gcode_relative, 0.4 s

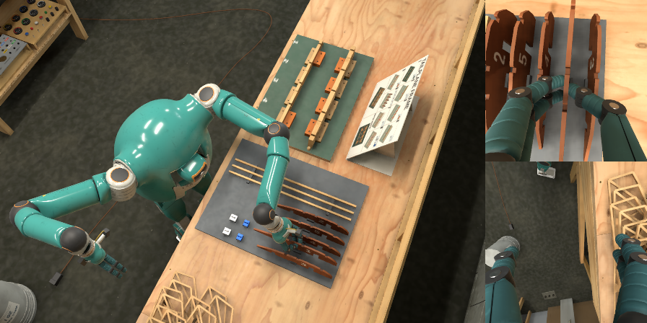R 225 -455 236, 4 3 -100, 98 18 5, 126, tips 0 -75 146, 12 74 147, -12 74 147. L 631 48 91, 46 20 -86, 33 -94 -5, 0, tips 0 9 144, 12 -8 146, -12 -8 146. Base. Camera 880 -369 1681, -35 30 -89, 73 68 -6

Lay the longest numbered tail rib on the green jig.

T2 G91 G1 X-26.7 Y45.1 Z51.7 A0.0 B0.0 C0.0 S0.2
